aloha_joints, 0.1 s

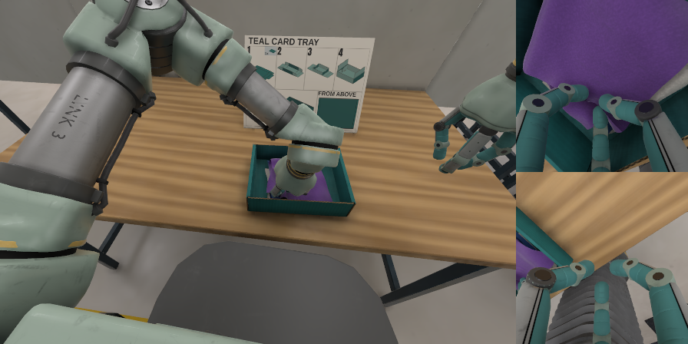R joints 127 56 -105 112 -107 120 -12, 414 -299 1009, 0 0 -100, -91 -42 0, 22, tips 0 -19 146, 17 9 147, -16 9 147. L joints 115 1 -118 114 -117 81 -18, 437 -16 838, 32 11 -94, -25 -95 -20, 12, tips 0 5 145, 23 -13 147, -9 -7 145. Torso joints 245. Base. Head 9 49. Camera 103 9 1277, 65 10 -75, 15 -99 0
[2.000, 0.016, -2.059, 1.989, -2.044, 1.409, -0.319, 0.09, 0.000, 0.005, 0.145, 0.023, -0.013, 0.147, -0.009, -0.007, 0.145, 2.212, 0.979, -1.836, 1.947, -1.866, 2.099, -0.204, 0.15, 0.000, -0.019, 0.146, 0.017, 0.009, 0.147, -0.016, 0.009, 0.147, 0.245, 0.000, 0.000, 0.000, 0.149, 0.849]

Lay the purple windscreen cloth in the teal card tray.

[2.006, 0.037, -2.064, 2.003, -2.046, 1.405, -0.325, 0.00, 0.000, -0.002, 0.140, 0.023, -0.013, 0.147, -0.001, 0.000, 0.140, 2.212, 0.979, -1.836, 1.947, -1.866, 2.099, -0.203, 0.15, 0.000, -0.019, 0.146, 0.017, 0.009, 0.147, -0.016, 0.009, 0.147, 0.245, 0.000, 0.000, 0.000, 0.152, 0.850]
